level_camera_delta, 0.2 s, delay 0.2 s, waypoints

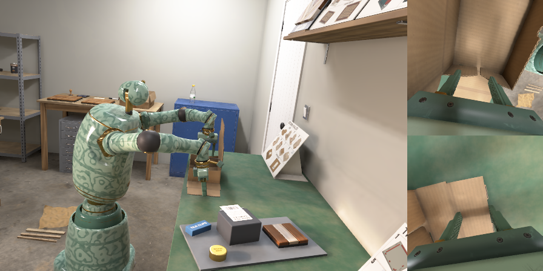R 64 617 1405, 16 99 4, 1 4 -100, 61. L 69 553 1765, 3 100 0, -100 3 0, 63. Base. Camera 632, 2 24 97, 100 -10 0

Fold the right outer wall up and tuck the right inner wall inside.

R501471513501500500499 L500516500499502503502 B500500501
